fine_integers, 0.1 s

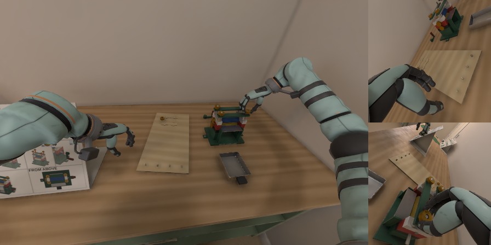R 550 -423 180, 1 1 -100, 41 91 1, 18, tips 12 24 104, 20 53 105, 5 55 105. L 460 85 162, 0 0 -100, -76 65 0, 30, tips 12 -18 105, 20 -61 105, 5 -61 105. Base. Camera 175 -24 475, 75 -22 -63, -24 -97 4
54962,-42281,18000,6544,30608,136,1758,1243,2391,10419,2008,5340,10520,540,5478,10535,45953,8468,16181,13229,-28490,13,3015,1218,-1793,10481,2045,-6077,10514,506,-6058,10543,0,0,0

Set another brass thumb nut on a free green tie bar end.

54910,-42312,17910,6542,30611,137,274,1314,3903,9936,1887,4616,10311,504,4587,10206,45945,8449,16185,13230,-28491,6,2986,1233,-1856,10481,2042,-6083,10512,500,-6010,10544,-2,-15,-4
